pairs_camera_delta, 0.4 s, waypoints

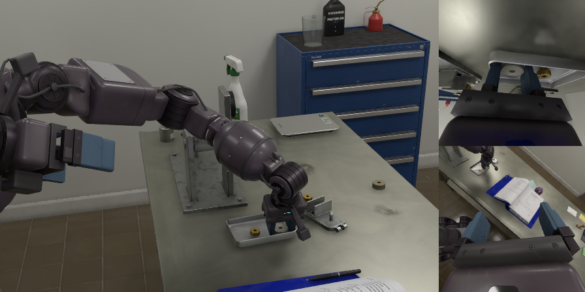R -176 20 725, 67 18 72, 74 -17 -65, 94. L 153 202 1456, -4 71 71, -98 11 -16, 39. Camera 800, -4 -92 -40

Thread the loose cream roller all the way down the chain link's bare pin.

R: position x=+0 y=+0 z=+0 | L: position x=+14 y=-49 z=-19 rotation rx=-0.1 ry=-2.1 rz=-1.1 grip=-8
